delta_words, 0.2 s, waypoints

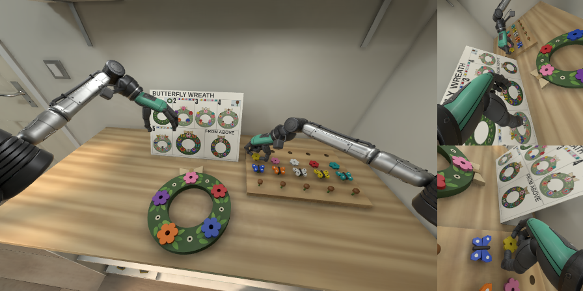R 160 445 462, -1 100 0, -80 0 60, 17, tips 17 24 107, 17 68 107, 7 44 67, -10 40 59, -21 40 54. L -223 304 484, 0 100 0, -100 0 -9, 78, tips 15 0 124, 21 -93 125, 4 -93 125, -12 -93 122, -27 -91 108. Base. Head 3 32. Camera 481, 0 63 78, 100 1 0

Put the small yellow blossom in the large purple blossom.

R left 31 up 20 near 16 ccw 1 close 15t500504498i501494498m500500497r500501498l500501498 L right 0 open 1t500500500i500500500m500500500r500500500l499497498 B500500500
